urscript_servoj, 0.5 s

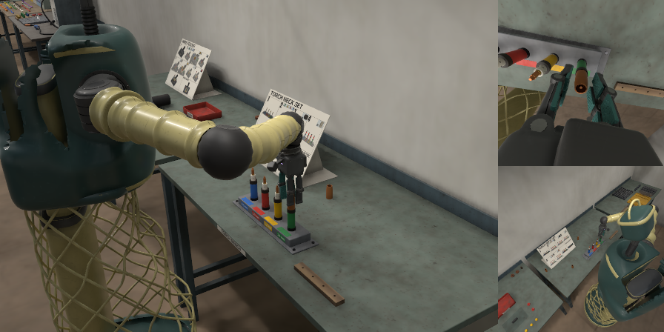R joints 95 61 71 125 83 76 -128, 589 -255 156, 0 0 -100, 22 -98 0, 38. Torso joints 797. Base. Camera 252 -1682 957, 13 89 -43, 98 -17 -5
servoj([1.6554, 1.0564, 1.2307, 2.1736, 1.4506, 1.3323, -2.2381])
rq_move(169)
set_torso([0.797])
set_base([0.000, 0.000, 0.0000])

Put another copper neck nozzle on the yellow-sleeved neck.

servoj([1.6867, 1.0613, 1.2589, 2.1811, 1.4948, 1.3683, -2.2438])
rq_move(159)
set_torso([0.801])
set_base([0.000, 0.000, -0.0003])
